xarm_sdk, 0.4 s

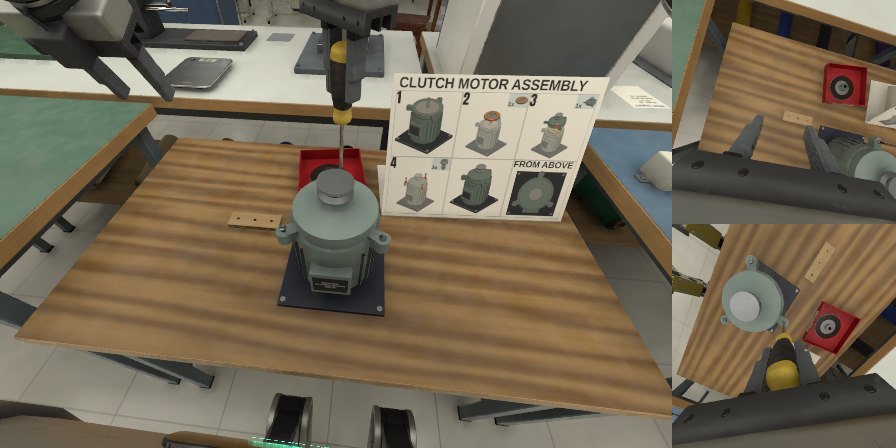R 482 38 328, 0 0 -100, 70 72 0, 29. L 468 320 318, 41 2 -91, 3 -100 0, 56. Base. Head 6 51. Camera 115 8 490, 63 7 -78, 11 -99 0
right.set_servo_cartesian([481.9, 38.0, 328.3, 179.7, -0.1, 135.8])
right.set_gripper_position(224)
left.set_servo_cartesian([467.7, 319.7, 318.2, -179.8, -23.9, 1.6])
left.set_gripper_position(435)
base.move(0.0, 0.0, 0.0)
head.move(6.2, 50.9)

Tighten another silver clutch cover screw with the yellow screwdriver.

right.set_servo_cartesian([481.6, 38.0, 325.3, 180.0, -0.2, 80.8])
right.set_gripper_position(4)
left.set_servo_cartesian([468.2, 319.7, 318.1, -179.8, -23.9, 1.6])
base.move(-0.1, 0.0, 0.0)
